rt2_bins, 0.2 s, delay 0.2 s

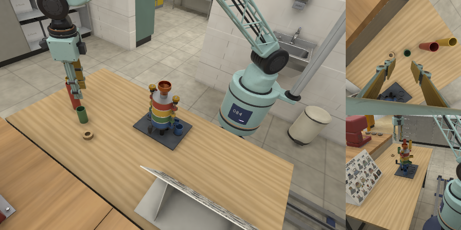R 750 -615 221, 0 1 -100, -77 -64 -1, 60. Base. Camera 1132 42 774, -64 -32 -70, -54 83 11

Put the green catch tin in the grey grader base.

0 128 124 122 128 128 128 168 128 128 128
